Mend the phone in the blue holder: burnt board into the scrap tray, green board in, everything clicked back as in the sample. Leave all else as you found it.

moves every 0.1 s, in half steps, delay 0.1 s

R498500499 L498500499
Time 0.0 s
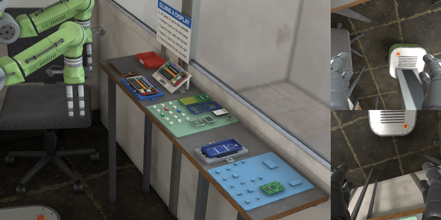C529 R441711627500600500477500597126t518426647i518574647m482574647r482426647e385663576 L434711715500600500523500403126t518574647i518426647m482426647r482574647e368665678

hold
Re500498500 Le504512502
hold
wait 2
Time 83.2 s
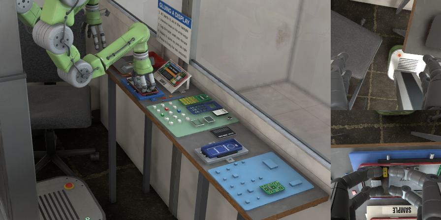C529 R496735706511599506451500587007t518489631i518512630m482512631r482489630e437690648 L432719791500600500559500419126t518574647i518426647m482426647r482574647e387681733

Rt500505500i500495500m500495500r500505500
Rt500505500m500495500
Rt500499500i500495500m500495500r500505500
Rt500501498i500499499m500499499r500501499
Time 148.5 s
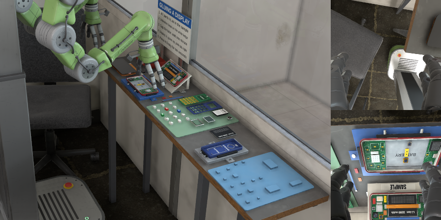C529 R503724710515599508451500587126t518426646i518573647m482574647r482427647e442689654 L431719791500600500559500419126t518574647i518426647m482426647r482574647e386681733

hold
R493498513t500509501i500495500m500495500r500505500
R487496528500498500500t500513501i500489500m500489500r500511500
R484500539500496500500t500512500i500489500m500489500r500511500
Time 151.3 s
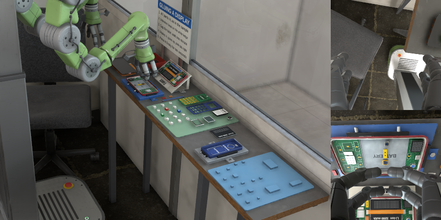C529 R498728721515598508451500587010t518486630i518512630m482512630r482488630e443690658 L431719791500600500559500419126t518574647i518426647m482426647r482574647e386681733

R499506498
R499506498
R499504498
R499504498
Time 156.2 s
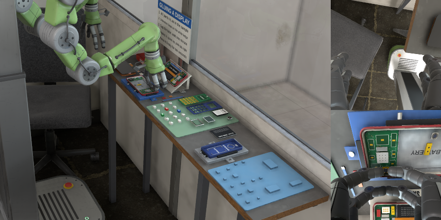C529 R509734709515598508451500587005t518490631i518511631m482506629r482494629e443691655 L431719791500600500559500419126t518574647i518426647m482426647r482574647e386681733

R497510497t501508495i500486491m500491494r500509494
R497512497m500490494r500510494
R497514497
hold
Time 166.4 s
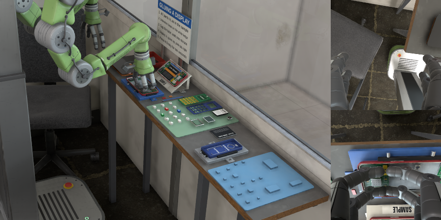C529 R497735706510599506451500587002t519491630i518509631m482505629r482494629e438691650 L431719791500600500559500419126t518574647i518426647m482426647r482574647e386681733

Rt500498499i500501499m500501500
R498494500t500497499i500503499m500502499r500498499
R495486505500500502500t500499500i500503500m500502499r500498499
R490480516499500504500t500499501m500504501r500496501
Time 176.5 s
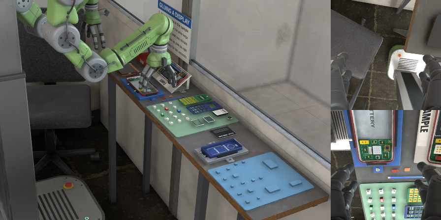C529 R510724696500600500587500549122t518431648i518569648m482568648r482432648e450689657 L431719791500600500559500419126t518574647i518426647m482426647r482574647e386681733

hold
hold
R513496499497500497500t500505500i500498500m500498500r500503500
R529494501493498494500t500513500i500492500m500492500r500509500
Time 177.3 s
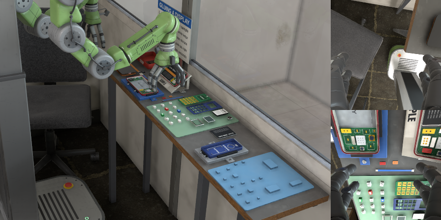C529 R522725697505599490586501552102t518442647i518559647m482559646r482442646e457686662 L431719791500600500559500419126t518574647i518426647m482426647r482574647e386681733

R527530501493498494500t500504500i500488500m500488500r500513500
R511530499t500506500i500488500m500487500r500513500
R502516499t500508500i500488500m500488500r500512500
Rt500508500i500488500m500488500r500512500
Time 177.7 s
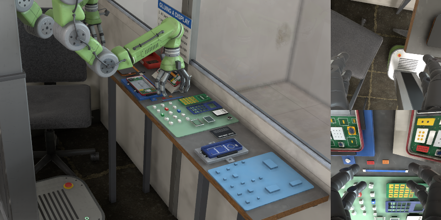C529 R526730697507599487585501553084t518447647i518547647m482546646r482456646e459686663 L431719791500600500559500419126t518574647i518426647m482426647r482574647e386681733

R498500500500500498500t500508500i500488500m500488500r500512500
Rt500509500i500488500m500488500r500512500
Rt500509500i500488500m500488500r500512500
R499498498t500511500i500488500m500488500r500512500
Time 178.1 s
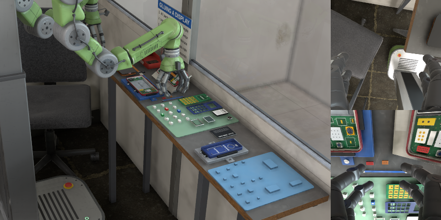C529 R526730697508599487585500553055t518460647i518531647m482530647r482472646e459687663 L431719791500600500559500419126t518574647i518426647m482426647r482574647e386681733

Rt500512500i500488500m500488500r500512500
Rt500512500i500488500m500488500r500512500
Rt500512500i500488500m500489500r500510500
Rt500512500i500494500m500495500r500505500
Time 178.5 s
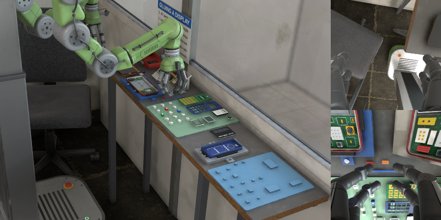C529 R526730697508599487585500553026t518474647i518517647m482516647r482485647e459687663 L431719791500600500559500419126t518574647i518426647m482426647r482574647e386681733

Rt500512500i500495500m500496500r500503500
Rt500501499i500496499m500496499r500503499
Rt500504498i500489496m500489496r500510496
Rt500504500i500499500m500499500r500501500
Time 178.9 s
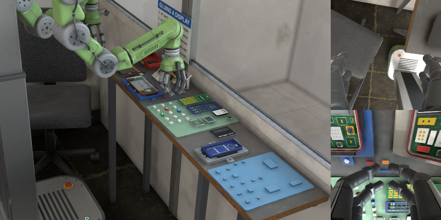C529 R526730697508599487585500553013t518482646i518511646m482511646r482489646e459687663 L431719791500600500559500419126t518574647i518426647m482426647r482574647e386681733

R498500500500502500500t500503501r500498501
R498502500500506500500t500503501
Rt500502499i500497499m500496499r500503499
R499502498t500508497i500488495m500488495r500512495
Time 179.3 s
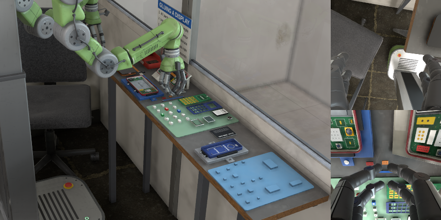C529 R526731697508599487586500550008t518487647i518511646m482511646r482489646e459687663 L431719791500600500559500419126t518574647i518426647m482426647r482574647e386681733

R499502498t500501500i500501500m500501500r500499500
R499502498r500495502
R499502498r500495502
R499504498
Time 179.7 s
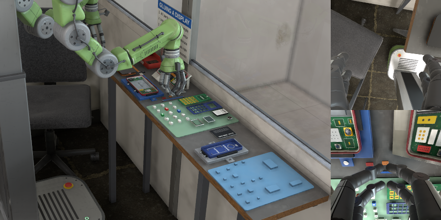C529 R526731697508599487586500550004t518489646i518509646m482510646r482490646e459687663 L431719791500600500559500419126t518574647i518426647m482426647r482574647e386681733

hold
R498502500
R498502500
R498502500
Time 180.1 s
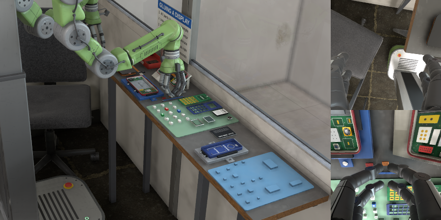C529 R526732697508599487586500550006t518489646i518511646m482511646r482489647e459687663 L431719791500600500559500419126t518574647i518426647m482426647r482574647e386681733

R498504500
R498506500
R499506498
R499506498
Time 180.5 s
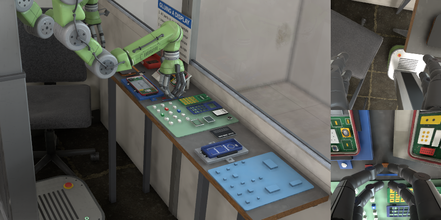C529 R526734697508599487586500550006t518489646i518511646m482511646r482489647e458688663 L431719791500600500559500419126t518574647i518426647m482426647r482574647e386681733

hold
hold
Rt500503500i500498500m500498500r500503500
Rt500504500i500496500m500496500r500505500
Rt500504500r500505500
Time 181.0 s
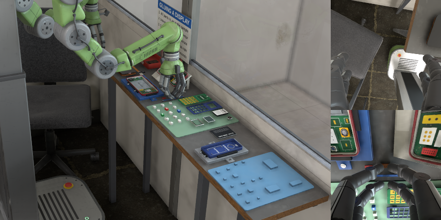C529 R526734697508599487586500550004t518490646i518510646m482510646r482490647e458688663 L431719791500600500559500419126t518574647i518426647m482426647r482574647e386681733

Rt500504500i500496500m500496500r500505500
Rt500502500i500498500m500498500r500501499
Rt500505498i500492497m500492497r500509496
Rt500510495i500484492m500484492r500517492
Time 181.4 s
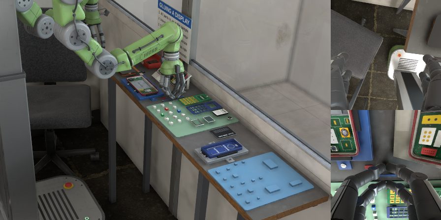C529 R526734697508599487586500550000t518493647i518508647m482507646r482494646e458688663 L431719791500600500559500419126t518574647i518426647m482426647r482574647e386681733

Rt500515492i500478488m500479488r500522488
Ri500477487m500479488r500522488
hold
hold
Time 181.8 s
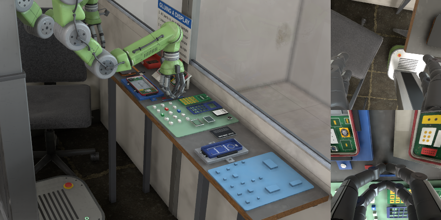C529 R526734697508599487586500550000t519494646i518507646m482506646r482495646e458688663 L431719791500600500559500419126t518574647i518426647m482426647r482574647e386681733

R500496498r500521488
R500490498
R498484500
R498482500
R498488500
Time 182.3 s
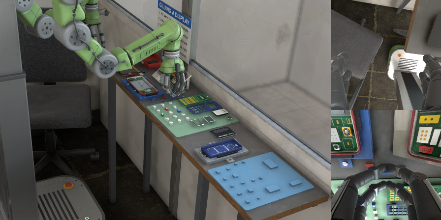C529 R526731697508599487586500550000t519494646i518507646m482506646r482495646e459687663 L431719791500600500559500419126t518574647i518426647m482426647r482574647e386681733

hold
hold
R498496500e505512503
R487484503e501510504
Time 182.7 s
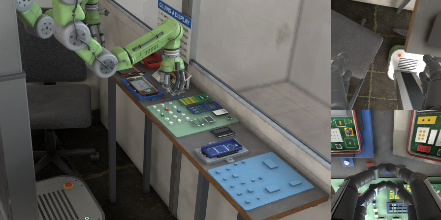C529 R526731697508599487586500550000t519494646i518507646m482506646r482495646e459687663 L431719791500600500559500419126t518574647i518426647m482426647r482574647e386681733

R473472508500502500500
R452474517
R432486522
R425494526
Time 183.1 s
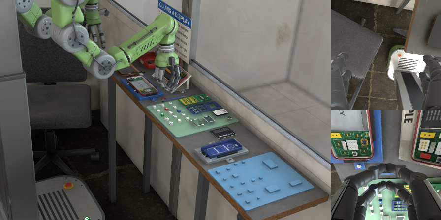C529 R518727700508599487587500550000t519494646i518507646m482506646r482495646e456688663 L431719791500600500559500419126t518574647i518426647m482426647r482574647e386682733

R430500525
R446510517
R466518510500502502500
R484516504
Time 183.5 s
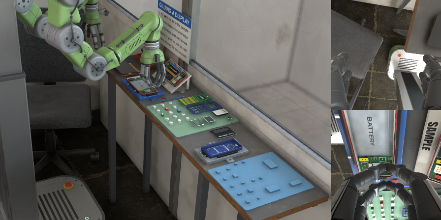C529 R505728704508599486587500549000t519494646i518507646m482506646r482495646e449689661 L431719791500600500559500419126t518574647i518426647m482426647r482574647e386682734

R496510501
R499508498
R499506498
R499506498
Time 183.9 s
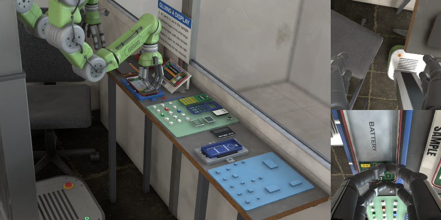C529 R504730705508599486587500549000t519494646i518507646m482506646r482495646e448691661 L431719791500600500559500419126t518574647i518426647m482426647r482574647e386682734

R497510497
R497512497
R497516497
R497514495
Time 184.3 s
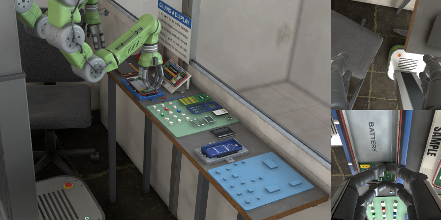C529 R504730705508599487587499549000t518493646i518507646m482506646r482495646e448691661 L431719791500600500559500419126t518574647i518426647m482426647r482574647e386682734

hold
hold
R497506497
R499500498i500478488m500480489
R499498498t500510495i500484492m500486493r500515492
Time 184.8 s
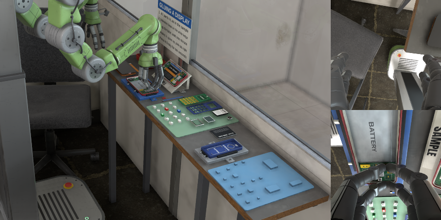C529 R504730705508599487587500549000t519494646i518507646m482506646r482495646e448691661 L431719791500600500559500419126t518574647i518426647m482426647r482574647e386682734

R499494498t500502498i500495497m500497497r500503497
R504480493t500496500i500504500m500505500r500494500
R512468485500500498500t500496501m500504501r500495501
R530476464t500491501i500509501m500509501r500490501
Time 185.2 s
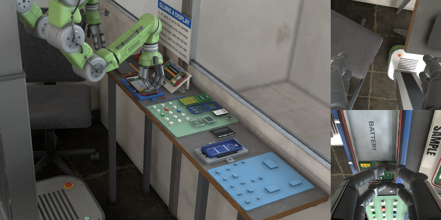C529 R505729705507599486587500549000t519493645i518507646m482507645r482494645e448690661 L431719791500600500559500419126t518574647i518426647m482426647r482574647e386682734

R547492446t500488501i500513501m500513501r500487501
R562498435t500484500i500516500m500516500r500483500
R570500427t500483500i500518500m500518500r500482500
R571500423498500500500t500483500i500518500m500518500r500481500
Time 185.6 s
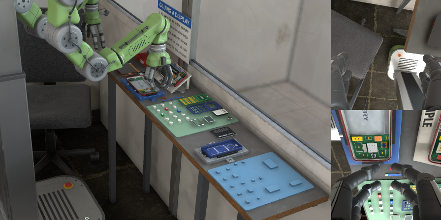C529 R514726694508599487587500549025t519479647i518520647m482520646r482480647e451689659 L431719791500600500559500419126t518574647i518426647m482426647r482574647e386682734

R571498423t500483500i500519500m500519500r500481500
R571496423m500513500r500487500
R571498423499498498500
R571498423
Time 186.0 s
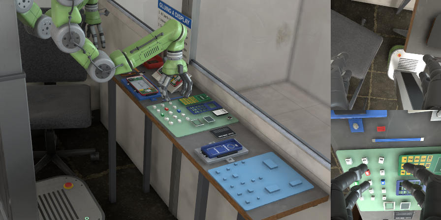C529 R530726678507599486587500549067t519458647i518541647m482541647r482459647e459688657 L431719791500600500559500419126t518574647i518426647m482426647r482574647e386682734

R571498423
R571498423
R571498425
R571498425499500498500
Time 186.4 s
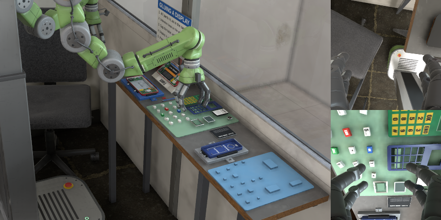C529 R546726661508599486587500550071t519457647i518544647m482544646r482456647e469686654 L431719791500600500559500419126t518574647i518426647m482426647r482574647e386682734

R571498425
R571498425
R570498427
R562500435499500498500
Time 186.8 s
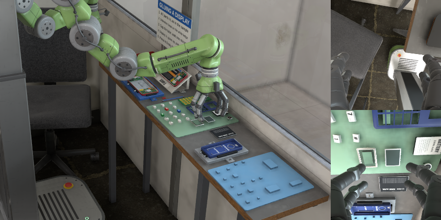C529 R564726643508599486587500549071t519457647i518544647m482544646r482456647e485678648 L431719791500600500559500419126t518574647i518426647m482426647r482574647e386682733

R551504445
R536516464
R522522479
R508516492
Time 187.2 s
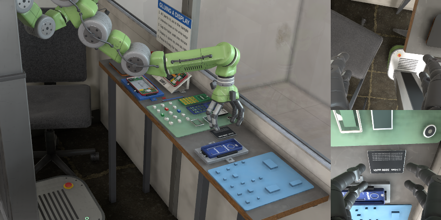C529 R574729632508599485587500549071t519457647i518544646m482544646r482456647e493673644 L431719791500600500559500419126t518574647i518426647m482426647r482574647e386682733

hold
Re495488503
hold
hold
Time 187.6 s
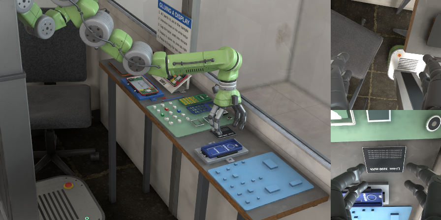C529 R575730631509598485587500549071t519457647i518544646m482544646r482456647e492672644 L431719791500600500559500419126t518574647i518426647m482426647r482574647e386682733

hold
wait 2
R496498501
R495496503
hold
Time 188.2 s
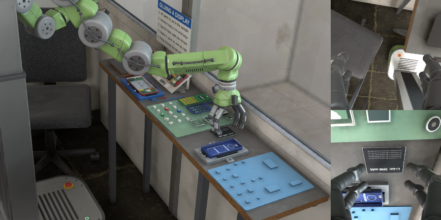C529 R575730631509598485587500549071t519457647i518544646m482544646r482456647e492672644 L431719791500600500559500419126t518574647i518426647m482426647r482574647e386682733

hold
hold
R496508499
R496516499
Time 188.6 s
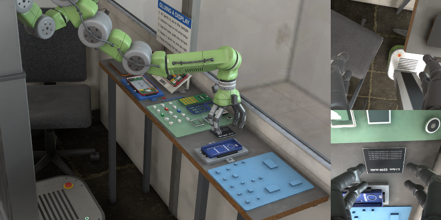C529 R575730632509598485587500550071t519457647i518544646m482544646r482456647e492672644 L431719791500600500559500419126t518574647i518426647m482426647r482574647e386682733

R496516499
R498508500
R498504500
R498504500
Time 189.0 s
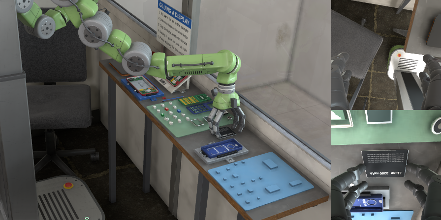C529 R575733632509598485587500549071t519457647i518544646m482544646r482456647e492673644 L431719791500600500559500419126t518574647i518426647m482426647r482574647e386682733

hold
hold
Rt500503500i500497500m500497500r500503500
Rt500508500i500491500m500491500r500508500
Rt500512500i500488500m500488500r500512500
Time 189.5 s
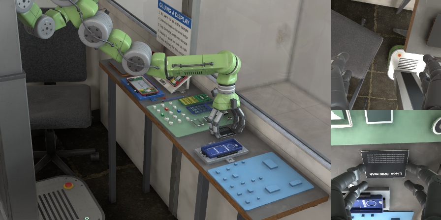C529 R575734631509598485587500549070t519457647i518543647m482542646r482458647e492673644 L431719791500600500559500419126t518574647i518426647m482426647r482574647e386682733

Rt500512500i500501500m500488500r500512500
Rt500508500m500488500r500512500
Rt500499499m500488500r500512500
Rt500503499i500493500m500497499r500503499
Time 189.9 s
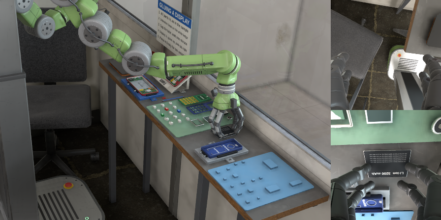C529 R575734631509598485587500550060t519467647i518543647m482528647r482472647e492673644 L431719791500600500559500419126t518574647i518426647m482426647r482574647e386682733

Rt500510498i500482498m500491497r500509497
Rt500516497i500474496m500485495r500515495
Rt500517496i500473495m500485495r500515495
Rm500491497
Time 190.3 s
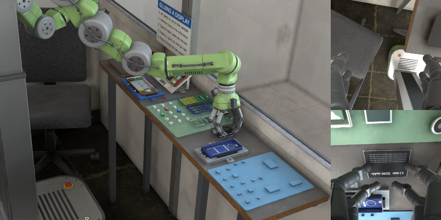C529 R575734632509598485587500550060t519466647i518542647m482515643r482485643e492673644 L431719791500600500559500419126t518574647i518426647m482426647r482574647e386682734

Rt500517496r500503499
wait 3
R496496501
R496490501
R498482500
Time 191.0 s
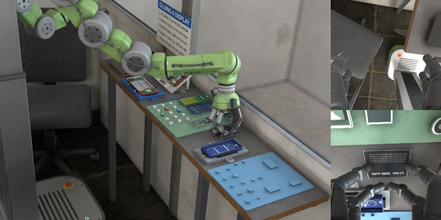C529 R574733632509599485587500549060t519466647i518542647m482509641r482490641e492673644 L431719791500600500559500419126t518574647i518426647m482426647r482574647e386682733

R498480500
R498486500
hold
hold
